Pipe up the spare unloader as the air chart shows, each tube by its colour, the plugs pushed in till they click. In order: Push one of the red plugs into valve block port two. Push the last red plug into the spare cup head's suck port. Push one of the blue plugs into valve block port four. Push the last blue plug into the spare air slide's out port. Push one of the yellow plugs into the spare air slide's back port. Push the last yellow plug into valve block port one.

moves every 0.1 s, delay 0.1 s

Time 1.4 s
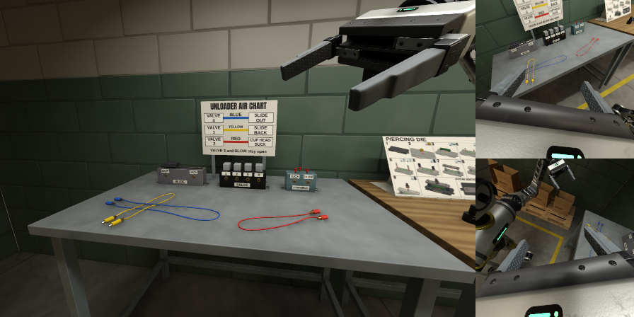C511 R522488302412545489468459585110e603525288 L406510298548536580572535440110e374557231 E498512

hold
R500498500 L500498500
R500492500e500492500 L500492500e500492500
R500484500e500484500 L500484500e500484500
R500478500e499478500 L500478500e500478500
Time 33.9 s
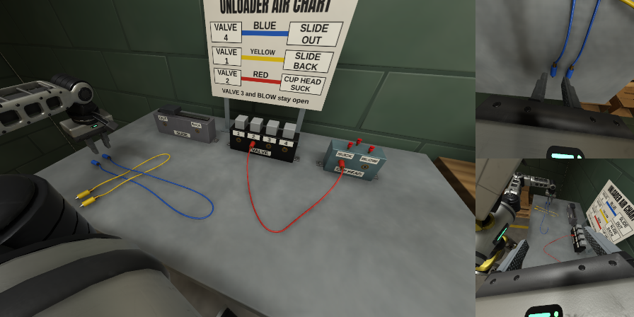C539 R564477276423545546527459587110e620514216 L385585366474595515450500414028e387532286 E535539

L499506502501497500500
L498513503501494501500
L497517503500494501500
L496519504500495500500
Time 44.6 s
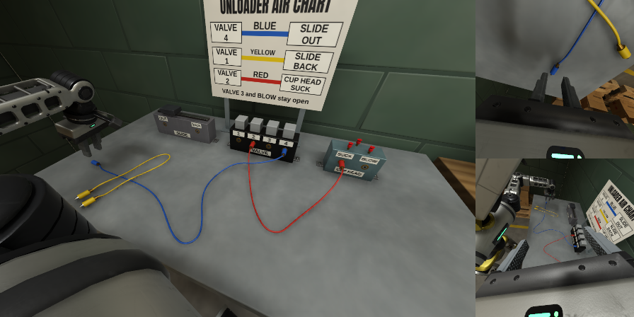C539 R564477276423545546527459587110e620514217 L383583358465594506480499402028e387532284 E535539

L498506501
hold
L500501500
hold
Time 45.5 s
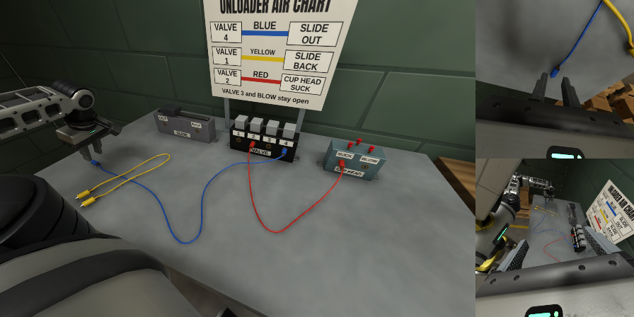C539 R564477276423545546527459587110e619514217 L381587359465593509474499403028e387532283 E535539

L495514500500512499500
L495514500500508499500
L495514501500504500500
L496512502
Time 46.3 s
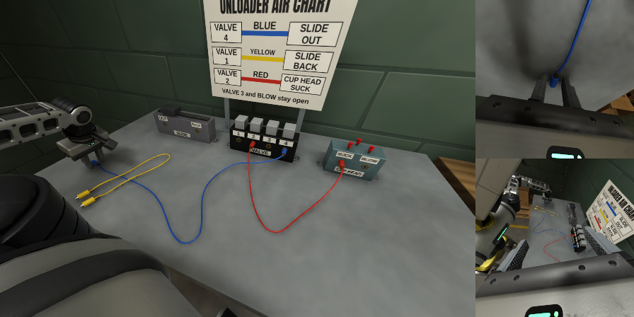C539 R564477276423545546527459587110e619514217 L378595359467593514459500409028e386532281 E535539

hold
hold
hold
hold
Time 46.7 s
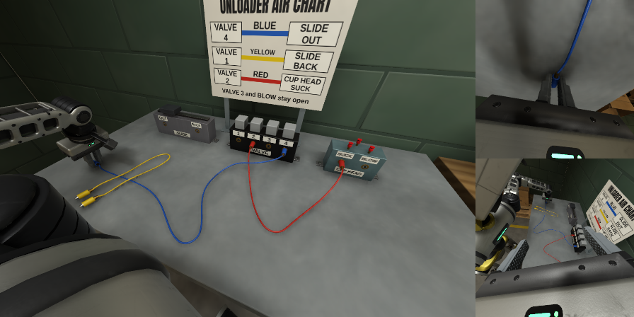C539 R564477276423545546527459587110e619514217 L378595359468594514459499409013e386532281 E535539

hold
L500492500500502500500
L501482501500505500500
L507471506500512500500e500502497
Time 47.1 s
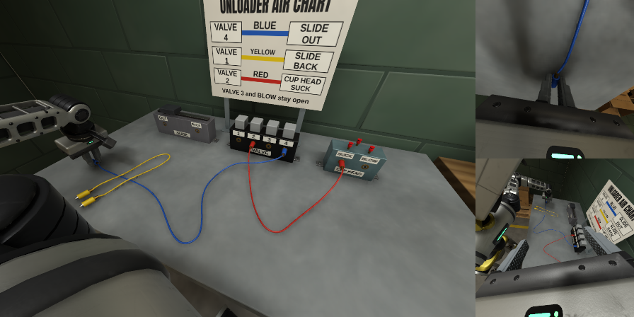C539 R564477276423545546527459587110e620514217 L378593359468594515457500410013e386532280 E535539

L515465513500520500500
L526473522500530500500
L535485530500538500500
L541494535500541500500
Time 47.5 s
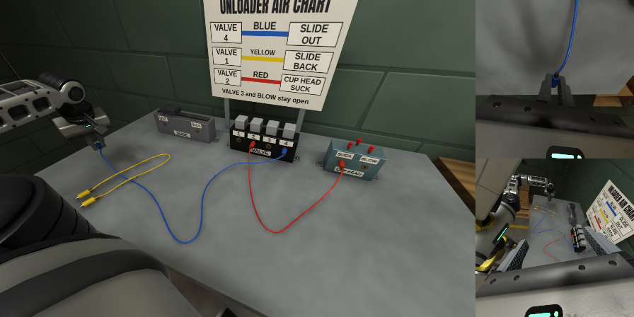C539 R564477276423545546527459587110e619514217 L387581367476594526427500432013e386532281 E535539

L544498536501541500500
L545499536501542500500
L544499535500542500500
L540502533500539500500
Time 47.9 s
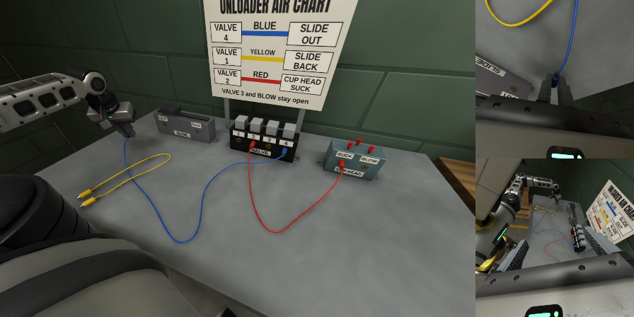C539 R564477276423545546527459587110e620514217 L406580383496594535401500489013e389532292 E535539

L534506531501534500500
L524509525501523501500
L516510520501512501500
L509508514500505500500
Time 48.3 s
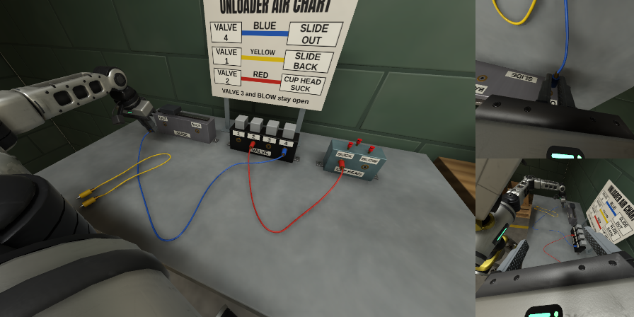C539 R564477276424545546527459587110e619514217 L420583395511594534405500532013e397532305 E535539

L504505508500502500500
L502502504
L501501502500501500500
L500501501
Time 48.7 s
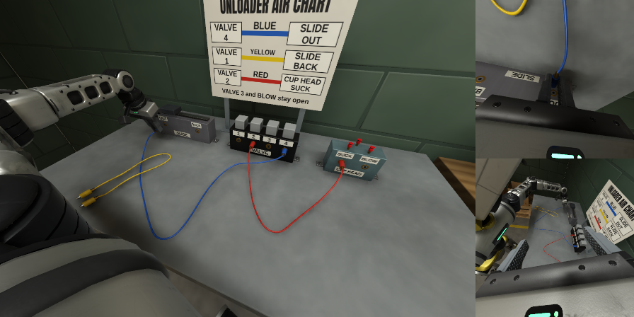C539 R564477276423545546527459587110e620514217 L422585398512593533406500535013e400532309 E535539

hold
hold
hold
L499500505
L499500510
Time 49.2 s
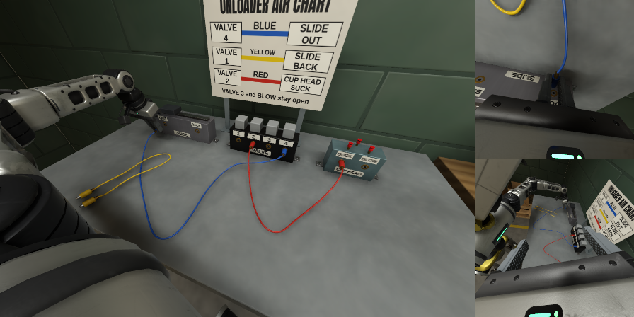C539 R564477276423545546527459587110e620514217 L422585399512594533407500536013e400532310 E535539

L500500511
L501500510
L501499509
L502499508
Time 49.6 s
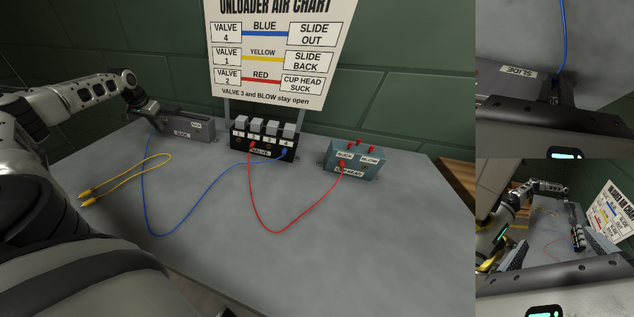C539 R564477276423545546527459587110e620514217 L422585404513594533407500536013e403533314 E535539

L502500506
L503499507
L503499507
L503499508
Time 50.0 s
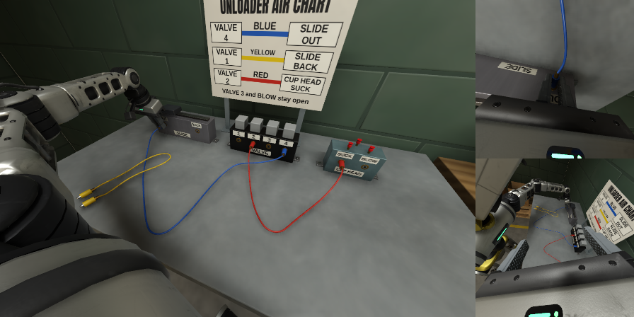C539 R564477276423545546527459587110e620514217 L422585406512594532407500536013e406533317 E535539

L503499509
L504499510
hold
hold
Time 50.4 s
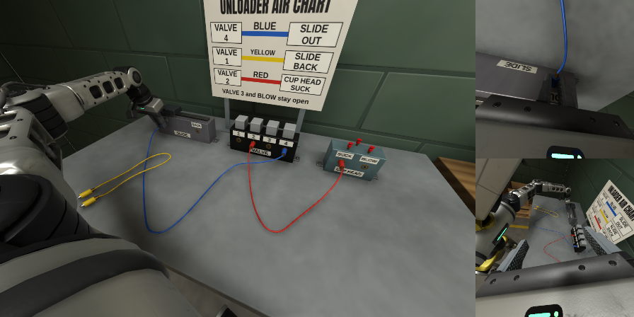C539 R564477276423545546527458587110e620514217 L423585407512594531407500536013e408533319 E535539

hold
L501500503
L500500500
L500500499
L500499498
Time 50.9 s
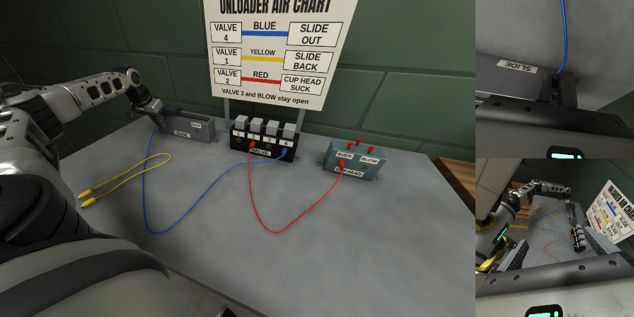C539 R564477276423545546527459587110e620514217 L423585407512594533407500536013e407533317 E535539

hold
hold
hold
L500499499500500500500
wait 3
L500500500
hold
hold
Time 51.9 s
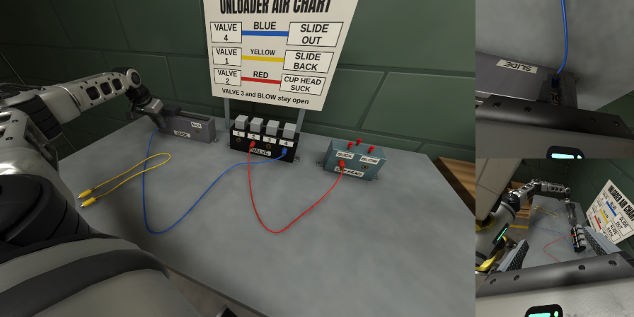C539 R564477276423545546527459587110e619514217 L423585407512593533407500536013e407533317 E535539

hold
L500500500500500500515
hold
hold
hold
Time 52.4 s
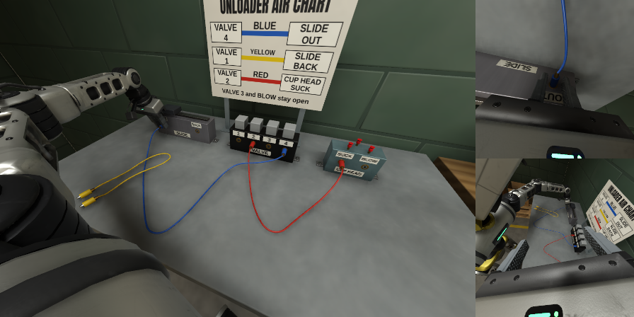C539 R564477276423545546527459587110e620514217 L423585407512593533407500536028e407533317 E535539

L499498498500499500500
L497492493500496500500
L494485486500492499500
L491480475499482499500
L489480467499471500500
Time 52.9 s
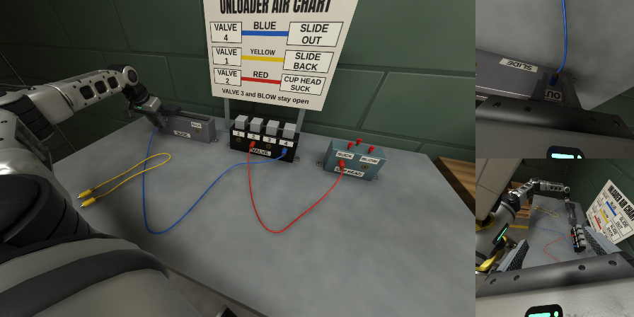C539 R564477276423545546527459587110e619514217 L421582404511593534404500530028e403532314 E535539

L488487462498463500500
L488494459498458500500
L488499457498456500500
L488501455499456499500
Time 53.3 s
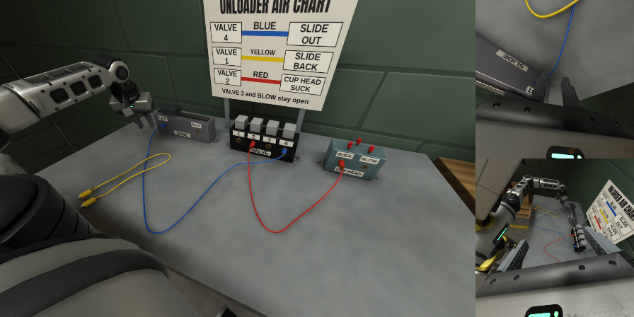C539 R564477276423545546527459587110e619514217 L417575387492594533403500477028e395531302 E535539

L489502454499456499500e489501482
L489502453498455499500e492503484
L490502453498455499500
L490502453498456499500
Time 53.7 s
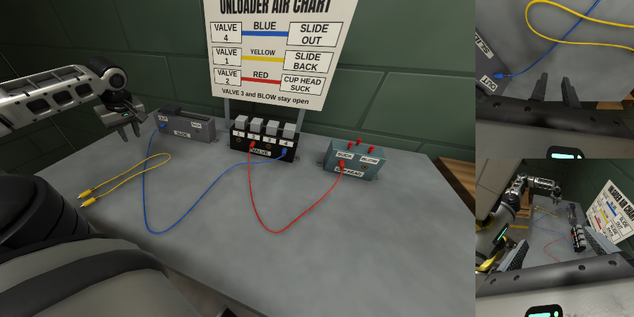C539 R564477276423545546527459587110e619514217 L412575367474594521439501421028e390532294 E535539

L491502453499456498500
L491502452499455498500e493492478
L492502452499455499500e493482475
L493503454499456499500e495474474
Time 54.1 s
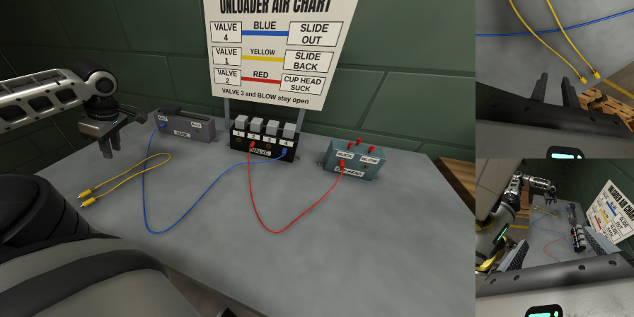C539 R564477276423545546527459587110e619514217 L407576346469595500502501400028e387530285 E535539

L494505459499457499500e498470476
L495507465499461498500e500472477
L496512473500471499500e501479481
L496516480500482500500e501488487
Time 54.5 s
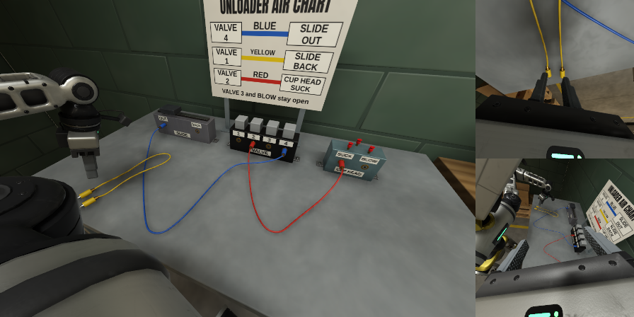C539 R564477276423545546527459587110e620514217 L405578328477595482562500421028e386518274 E535539

L497514488499490499500
L498510495500495499500
L499506498
L499503499
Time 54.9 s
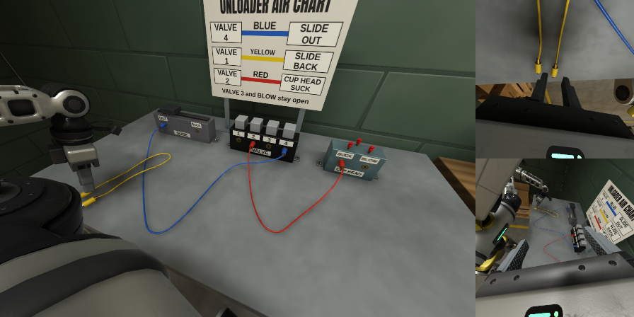C539 R564477276423545546527459587110e620514217 L403584322481596477576499435028e386515270 E535539

hold
hold
L500501500500499500500
L499506498501498499500
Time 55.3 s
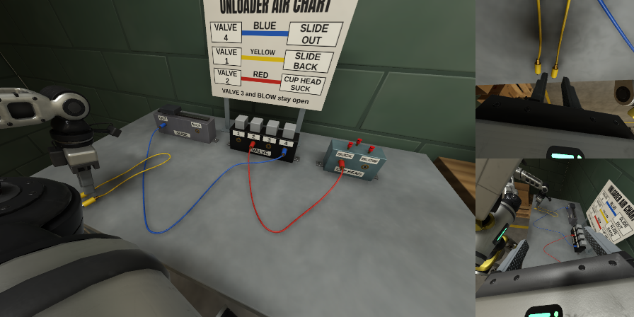C539 R564477276423545546527459587110e620514217 L403585322481596478576499435028e386515270 E535539

L497513496503497498500
L495517494504497498500
L495519494503497498500
L496517496502498498500
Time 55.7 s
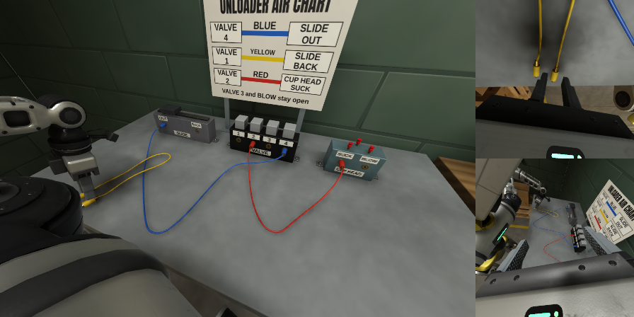C539 R564477276423545546527459587110e620514217 L402590320484597480578500438028e386515267 E535539

L497513497
L499507498
hold
hold
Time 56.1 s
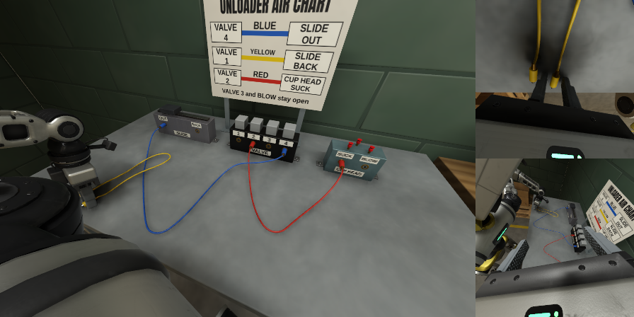C539 R564477276423545546527459587110e620514217 L401596319486597482579500439028e386515266 E535539

L500500500500500500472
hold
hold
hold
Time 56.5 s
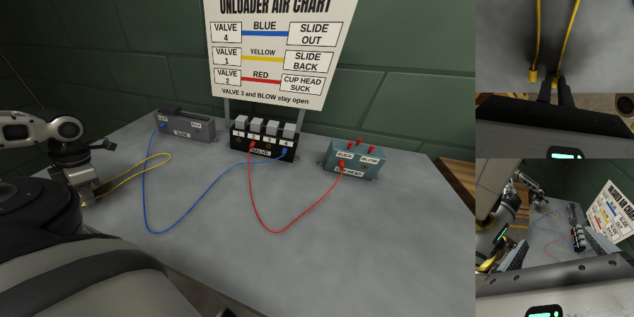C539 R564477276423545546527459587110e619514217 L401596319486597482579500439013e386515266 E535539

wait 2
L500492500500502500500
L500481502500506500500e500500494
L505469506500514500500e500499496
L510462511500522500500e501498502
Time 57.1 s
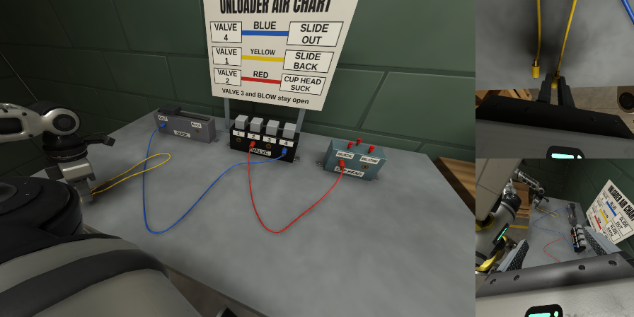C539 R564477276423545546527459587110e619514217 L401592319485597483577500436013e386515264 E535539

L515470518500531501500e501500512
L521483524499538500500e500504521
L526493529499541500500e501507529
L529498533500542500500e503509533
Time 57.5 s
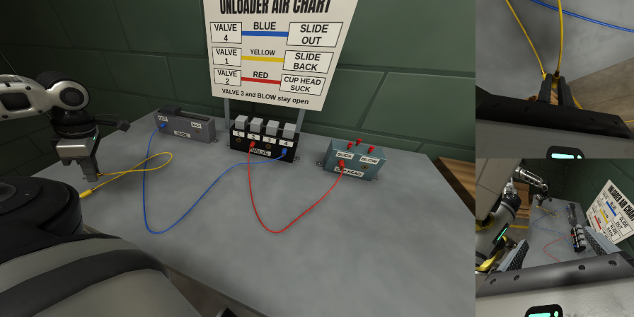C539 R564477276423545546527459587110e620514217 L409579328479597492533499406013e386515269 E535539

L531500534500542500500e504511533
L531500534500542500500
L531499534501542500500
L532499534501542500500
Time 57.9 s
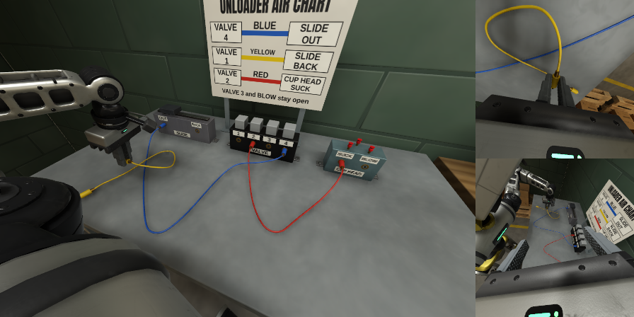C539 R564477276423545546527459587110e620514217 L422578344478597506469499405013e388520283 E535539

L532500533500542500500
L532500533500542500500
L533499533500542499500
L533499532500542500500
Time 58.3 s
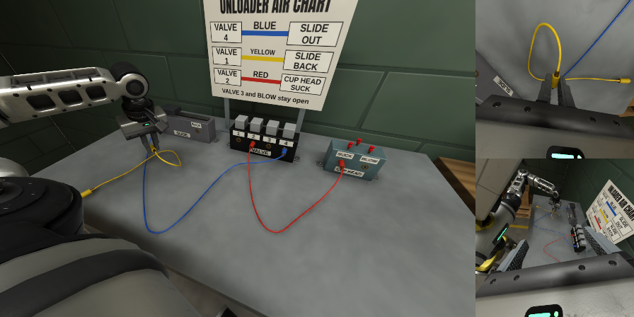C539 R564477276424545546527459587110e619514217 L435578357485597517423499437013e392525296 E535539

L532500532501542500500
L532502531501541500500
L529505530500538500500
L525509529500534500500
